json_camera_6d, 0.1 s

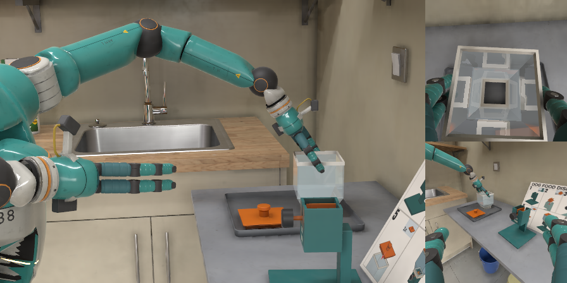R -122 46 931, 64 -2 76, 76 6 -64, 126, tips 0 -75 146, 12 74 147, -12 74 147. L 254 45 1540, 57 81 16, -4 22 -97, 109, tips 0 64 145, 12 -62 147, -12 -61 147. Base. Camera 529, -2 -97 -22
{"right": {"position": [-0.122, 0.046, 0.931], "rotation": [0.033, -0.998, -0.050, 0.764, 0.057, -0.643], "gripper": 0.126, "thumb": [0.000, -0.075, 0.146], "index": [0.012, 0.074, 0.147], "middle": [-0.012, 0.074, 0.147]}, "left": {"position": [0.254, 0.045, 1.540], "rotation": [0.820, -0.549, -0.161, -0.042, 0.224, -0.974], "gripper": 0.109, "thumb": [0.000, 0.064, 0.145], "index": [0.012, -0.062, 0.147], "middle": [-0.012, -0.061, 0.147]}, "base": [0.000, 0.000, 0.000]}

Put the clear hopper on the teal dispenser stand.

{"right": {"position": [-0.122, 0.046, 0.931], "rotation": [0.033, -0.998, -0.050, 0.764, 0.057, -0.643], "gripper": 0.126, "thumb": [0.000, -0.075, 0.146], "index": [0.012, 0.074, 0.147], "middle": [-0.012, 0.074, 0.147]}, "left": {"position": [0.254, 0.045, 1.540], "rotation": [0.820, -0.549, -0.162, -0.042, 0.224, -0.974], "gripper": 0.090, "thumb": [0.000, 0.037, 0.147], "index": [0.012, -0.041, 0.149], "middle": [-0.012, -0.040, 0.149]}, "base": [0.000, 0.000, 0.000]}
